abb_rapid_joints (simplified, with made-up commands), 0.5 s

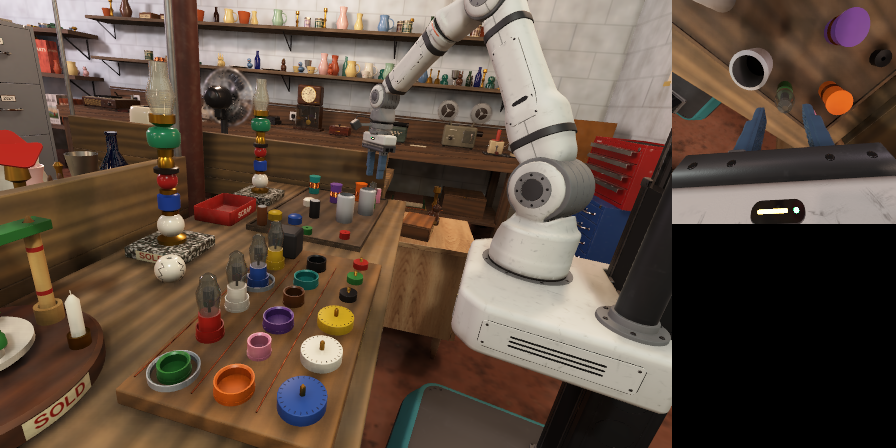R joints 33 26 104 1 50 -88, 492 -283 125, 0 1 -100, 81 -58 0, 43. Torso joints 384. Camera 167 747 340, 37 -86 -35, -90 -42 9
MoveAbsJ [33.5,26.0,104.1,0.7,50.2,-88.4], v10, fine, tool0;
g_MoveTo 43.0;
Set_torso [384.2];

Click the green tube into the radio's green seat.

MoveAbsJ [33.4,27.2,104.5,0.5,48.4,-88.1], v30, fine, tool0;
